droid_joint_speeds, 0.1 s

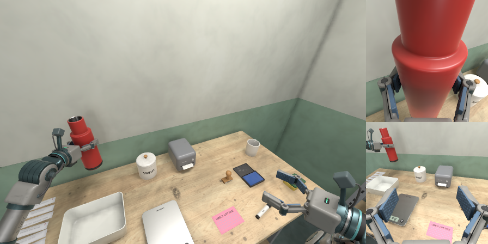R joints 14 65 88 142 -70 97 31, 233 -375 1274, 95 26 -14, 26 -97 -5, 96. L joints 86 23 -48 72 -123 47 9, 775 87 1214, 83 -51 -22, -53 -85 0, 71. Torso joints 302. Base. Camera 118 -34 1629, 75 -41 -52, -48 -88 1

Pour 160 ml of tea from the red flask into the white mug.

[-0.01, 0.03, -0.02, 0.02, -0.01, -0.02, 0.03, 0.00, -0.01, 0.01, 0.01, -0.01, 0.03, -0.01, -0.03, 0.36, 0.000, -0.016, -0.265, -0.29]
